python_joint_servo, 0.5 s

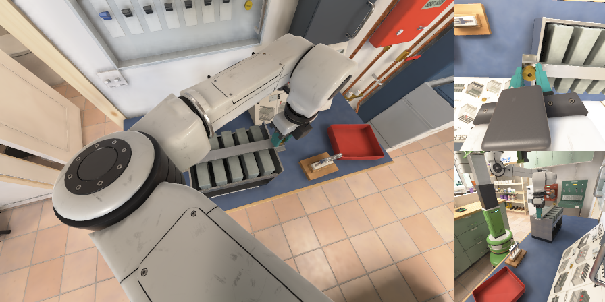R joints -62 79 96 110 -78 -89 102, 729 38 239, 0 0 -100, -49 87 0, 27. Torso joints 532. Camera 502 197 649, 41 1 -91, 3 -100 0
arm.servo_j([-1.081, 1.382, 1.669, 1.919, -1.363, -1.547, 1.777])
arm.gripper.move(0.027)
torso.move(0.532)

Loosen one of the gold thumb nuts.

arm.servo_j([-1.091, 1.278, 1.588, 1.921, -1.288, -1.660, 0.626])
arm.gripper.move(0.019)
torso.move(0.533)
